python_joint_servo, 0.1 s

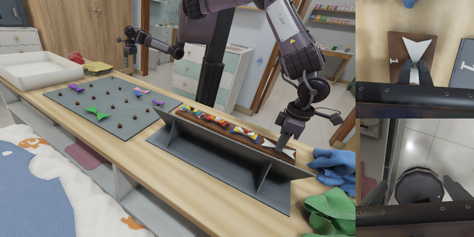R joints 5 0 -19 107 5 -112 29, 441 -110 806, 0 0 -100, -26 -96 0, 110. L joints 68 132 -140 60 -30 41 0, -214 710 818, 0 0 -100, 58 81 0, 14. Torso joints 698. Base. Camera 184 1130 1157, -9 -84 -53, -99 3 12
right.servo_j([0.090, 0.002, -0.329, 1.861, 0.089, -1.947, 0.510])
right.gripper.move(0.110)
left.servo_j([1.187, 2.297, -2.446, 1.043, -0.532, 0.721, -0.008])
left.gripper.move(0.014)
torso.move(0.698)
base.move(0.000, 0.000, 0.000)

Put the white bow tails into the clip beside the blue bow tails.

left.servo_j([1.188, 2.296, -2.446, 1.042, -0.531, 0.722, -0.009])
left.gripper.move(0.029)
